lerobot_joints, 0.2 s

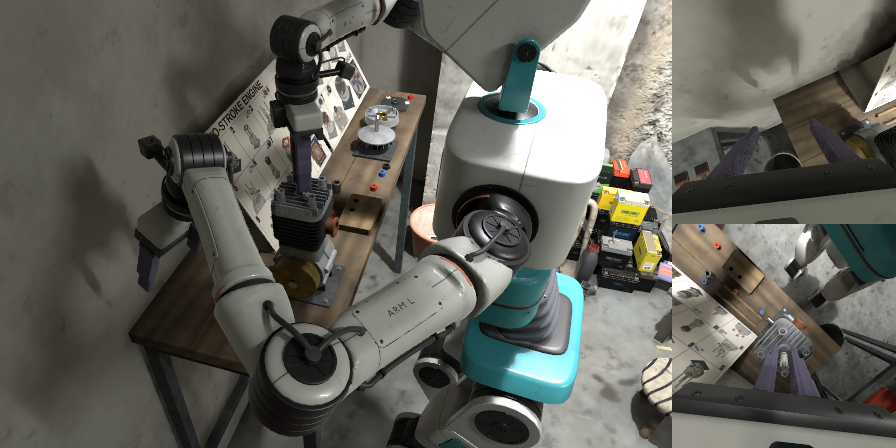R joints 120 -1 -95 79 -60 91 -141, 393 76 262, 0 0 -100, -64 76 0, 20. L joints 107 68 -88 110 -92 83 32, 508 318 230, 42 -7 -91, -18 -98 0, 93. Torso joints 346. Base. Camera 34 773 824, 29 -70 -65, -92 -39 0
{"right_j1.pos": 120.0, "right_j2.pos": -0.9, "right_j3.pos": -94.5, "right_j4.pos": 79.0, "right_j5.pos": -59.6, "right_j6.pos": 91.0, "right_j7.pos": -141.1, "right_grip.pos": 15, "left_j1.pos": 106.5, "left_j2.pos": 68.4, "left_j3.pos": -88.2, "left_j4.pos": 110.3, "left_j5.pos": -91.6, "left_j6.pos": 82.8, "left_j7.pos": 32.5, "left_grip.pos": 72, "t1.pos": 346.0, "forward.pos": 0.0, "left.pos": 0.0, "turn_left.pos": 0.0}

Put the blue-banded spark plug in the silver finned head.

{"right_j1.pos": 119.7, "right_j2.pos": -0.8, "right_j3.pos": -94.7, "right_j4.pos": 79.5, "right_j5.pos": -59.9, "right_j6.pos": 90.5, "right_j7.pos": -140.8, "right_grip.pos": 0, "left_j1.pos": 106.5, "left_j2.pos": 68.4, "left_j3.pos": -88.3, "left_j4.pos": 110.3, "left_j5.pos": -91.6, "left_j6.pos": 82.8, "left_j7.pos": 32.5, "left_grip.pos": 72, "t1.pos": 346.0, "forward.pos": -0.1, "left.pos": 0.0, "turn_left.pos": 0.0}
